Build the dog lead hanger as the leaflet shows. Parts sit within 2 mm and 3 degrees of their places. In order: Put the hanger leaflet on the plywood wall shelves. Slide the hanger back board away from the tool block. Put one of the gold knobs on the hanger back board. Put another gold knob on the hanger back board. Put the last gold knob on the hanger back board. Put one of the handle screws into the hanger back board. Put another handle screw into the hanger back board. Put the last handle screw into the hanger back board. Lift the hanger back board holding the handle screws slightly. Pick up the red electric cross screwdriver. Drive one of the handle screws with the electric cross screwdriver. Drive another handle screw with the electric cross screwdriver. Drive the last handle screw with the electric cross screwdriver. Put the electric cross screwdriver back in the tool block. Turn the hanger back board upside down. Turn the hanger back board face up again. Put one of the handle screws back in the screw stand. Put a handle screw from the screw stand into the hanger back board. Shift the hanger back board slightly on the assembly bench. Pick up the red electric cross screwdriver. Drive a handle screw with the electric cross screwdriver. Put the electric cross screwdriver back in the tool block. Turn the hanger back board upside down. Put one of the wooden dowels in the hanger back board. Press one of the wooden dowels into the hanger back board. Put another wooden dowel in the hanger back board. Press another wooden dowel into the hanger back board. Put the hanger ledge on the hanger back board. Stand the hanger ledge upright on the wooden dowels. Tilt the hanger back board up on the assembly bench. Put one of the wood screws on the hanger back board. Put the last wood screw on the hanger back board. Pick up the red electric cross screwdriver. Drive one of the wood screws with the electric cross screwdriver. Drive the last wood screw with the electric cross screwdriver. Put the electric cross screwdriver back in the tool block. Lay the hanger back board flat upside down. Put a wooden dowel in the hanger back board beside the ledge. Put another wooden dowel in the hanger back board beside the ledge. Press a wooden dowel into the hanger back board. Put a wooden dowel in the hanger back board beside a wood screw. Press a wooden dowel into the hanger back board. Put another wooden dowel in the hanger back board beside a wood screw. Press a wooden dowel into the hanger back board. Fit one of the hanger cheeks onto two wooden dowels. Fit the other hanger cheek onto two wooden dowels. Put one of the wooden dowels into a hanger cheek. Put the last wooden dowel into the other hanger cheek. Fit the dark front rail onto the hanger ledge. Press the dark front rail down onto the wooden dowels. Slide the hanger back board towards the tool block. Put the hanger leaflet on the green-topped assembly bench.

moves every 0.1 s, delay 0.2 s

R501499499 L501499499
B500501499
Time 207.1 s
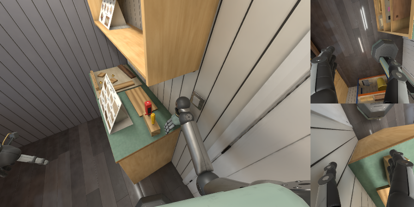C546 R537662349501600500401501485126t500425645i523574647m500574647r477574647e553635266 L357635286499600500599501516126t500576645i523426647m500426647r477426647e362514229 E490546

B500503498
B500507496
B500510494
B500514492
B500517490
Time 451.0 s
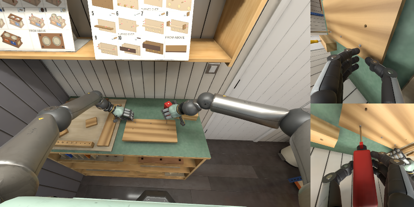C547 R522645366466577554415500447035t500475644i523528647m500527647r477527647e612573293 L451677375570572501428570499014t500516644i523485646m500485647r477485646e406585308 E502547

Lt500512504
hold
R501507499
hold
hold
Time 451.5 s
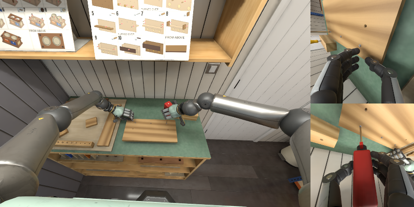C547 R522645366466577554415500447035t500475644i523528647m500527647r477527647e612573293 L451677375569572501428570499013t500516645i523485646m500485647r477485646e406585308 E502547

Lt500513503
R500507498
hold
Rm500474491r500475491
R501507498
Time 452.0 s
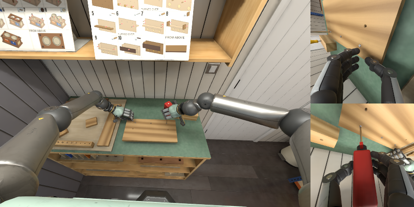C547 R522645366466577554415500447035t500475644i523528647m500527647r477527647e612573293 L451677375569572501428570499013t500516645i523485646m500485647r477485646e406585308 E502547

hold
hold
hold
hold
hold
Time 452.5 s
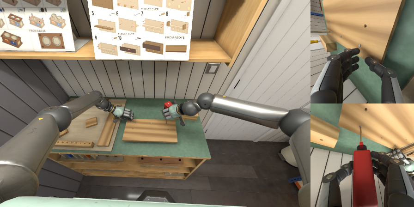C547 R522646366466577554415500447035t500474644i523528647m500527647r477527647e612573293 L451677375569572501428570499013t500516644i523485646m500485647r477485646e406585308 E502547

hold
hold
R501507499
hold
hold
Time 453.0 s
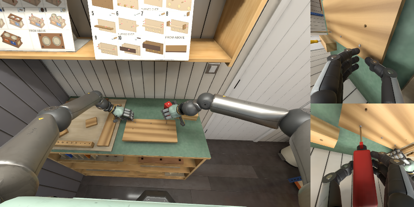C547 R522646366466577554415500447035t500474644i523528647m500527647r477527647e612573293 L451677375569572501428570499013t500516644i523485646m500485647r477485646e406585308 E502547

hold
hold
R500507498
hold
hold
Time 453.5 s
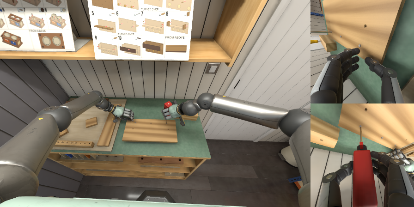C547 R522646366466577553415500447035t500474644i523528647m500527647r477527647e612573293 L451677375570572501428570499013t500516644i523485646m500485647r477485646e406585308 E502547

hold
hold
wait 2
Lt500514503
hold
hold
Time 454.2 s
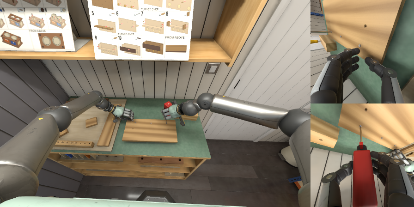C547 R522646366466577553416500446035t500474644i523527646m500527647r477527647e612573293 L451677375570572501428570499013t500516644i523485646m500485647r477485646e406585308 E502547

hold
Lt500513504
hold
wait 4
R501500498 L500502497
R502492497e501493502 L500500497t500513504
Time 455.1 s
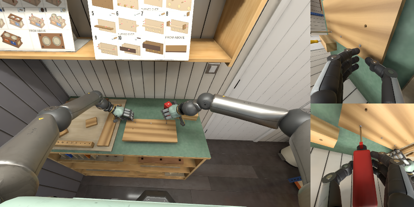C547 R522646366466577553416500446035t500474644i523527646m500527647r477527647e612573293 L451677375570572501428570499014t500516644i523485646m500485647r477485646e406585308 E502547

R501485499e502490502 L500499497
R501481501500502500500e501492502 L499497496
R505485503500505500500e498493503 L499496496t500510503
R510489508500508500500 L499495496
R515491514499511500500 L499491497t500507502
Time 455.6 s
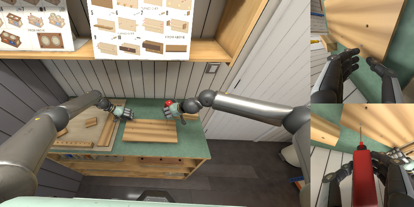C547 R523641365467578553415500447035t500474644i523528647m500527647r477527647e612570292 L451676374569572501428569498017t500519646i523485646m500485647r477485646e404584306 E502547

R520491519499514500500 L499487496t500506501
R523491522499517499500 L498489490500500502500t500504501
R524490523499518499500 L499492481500500503500t500496499
R524490523499518500500 L496494470500500505500t500493498
R525491522499518500500 L493494461500500507500t500493498
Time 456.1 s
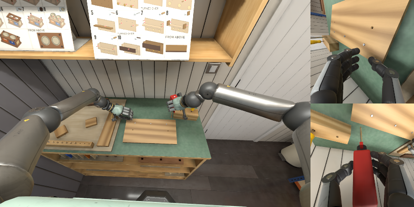C547 R532637374480579558405499468035t500474644i523528647m500527647r477527647e611567294 L451671372569573501427569498022t500525647i523485646m500485647r477485646e397582303 E502547

R525492522500519499500 L490495453500500510500t500495498e464492471
R526495522501519499500 L488498448500500512500e467490472
R526497522502516500500 L488501447500501513500e473490474
R525500521502514500500 L488504445499501514500
R517506514502509500500 L490506445499500514500
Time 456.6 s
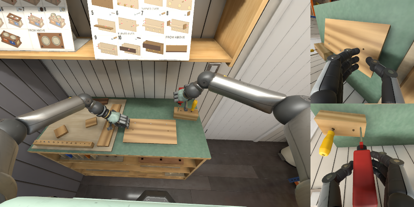C547 R546633387500580560400499502035t500474644i523528647m500527647r477527647e606565299 L446670352556583501417556498015t500518645i523485646m500485647r477485646e377580288 E502547

R509512505 L491509445500500513500
R503509500 L492510445500501512500
L492510447499501512500
R500499498500500500500 L491511445499500513500
R500499498 L492511446499500513500
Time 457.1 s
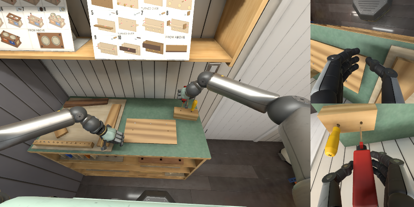C547 R554637393509579561401499515035t500474644i523528647m500527647r477527647e603567300 L440673326536593501407536498015t500517645i523485646m500485647r477485646e367576274 E502547

L492511447500500513500e498503494
L492511448500500513500e500505497
L493509455499500511500e502507500
L495508461499500509500
L496506473500500506500
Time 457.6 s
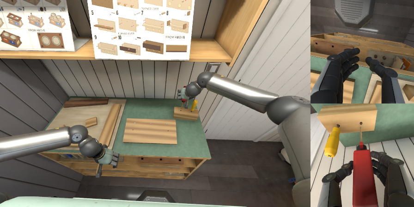C547 R554637394509579561401499515035t500474644i523528647m500527647r477527647e603567300 L435679297513599501401513498015t500517645i523485646m500485647r477485646e364577269 E502547

L497504480500500505500
L499502489
hold
hold
hold
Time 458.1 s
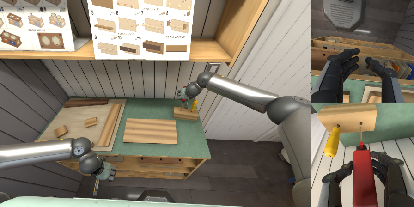C547 R554637394509579561401499515035t500474644i523528647m500527647r477527647e603567300 L432683281500600500400500497015t500517645i523485646m500485647r477485646e365581268 E502547

hold
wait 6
R501498497 L499500500
hold
R501498498
hold
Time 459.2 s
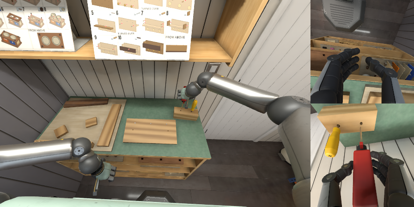C547 R554637393509579561401499515035t500474644i523528647m500527647r477527647e603567300 L432683281500600500400500497015t500517645i523485646m500485647r477485646e365580268 E502547

hold
R497498493
R495498489
R497500492e499498501
R500501498
R501501501
R500502501
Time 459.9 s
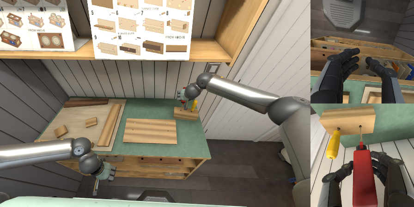C547 R552637391509579561401499515035t500474644i523528647m500527647r477527647e604567300 L431683281500600500400500497015t500517645i523485646m500485647r477485646e365580268 E502547

R500502500
R500502500
R501502500
R501502499
R501503498
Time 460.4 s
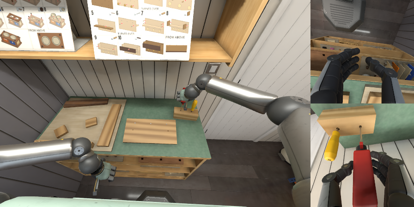C547 R553639392509579561401499515035t500474644i523528647m500527647r477527647e603568300 L431683281500600500400500497015t500517645i523485646m500485647r477485646e365580268 E502547

R500503498
R500503498
R500503499
hold
hold
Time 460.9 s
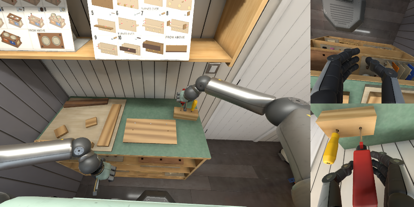C547 R552642392509579561401499515035t500474644i523528647m500527647r477527647e603569300 L431683281500600500400500497015t500517645i523485646m500485647r477485646e365580268 E502547

hold
R500507498
R500516498
R501521498
R501519498
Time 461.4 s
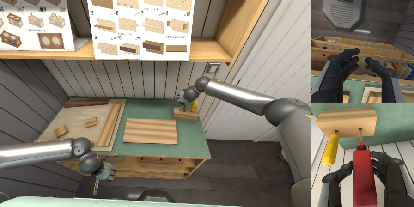C547 R552644392509579561401499515035t500474644i523528647m500527647r477527647e603570300 L431683282500600500400500497015t500517645i523485646m500485647r477485646e365580268 E502547

R501517498501500500500
R501513498
hold
R501501499
hold
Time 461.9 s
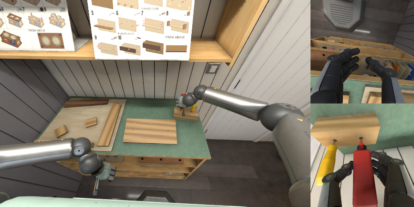C547 R552654392509578561401499515035t500474644i523528647m500527647r477527647e602575299 L431683282500600500400500497015t500517645i523485646m500485647r477485646e365580268 E502547

R500499499
Rt500531486i500481494m500480494r500481494
Rt500511497i500493499m500493499r500493499
Rt500499500i500501500m500501500r500501500
hold
Ri500501500m500501500r500501500
Rt500500499i500501500
Rt500498500i500503500m500503500r500503500
Rt500493500i500507499m500507499r500507499
Rt500488501i500509500m500509500r500509500
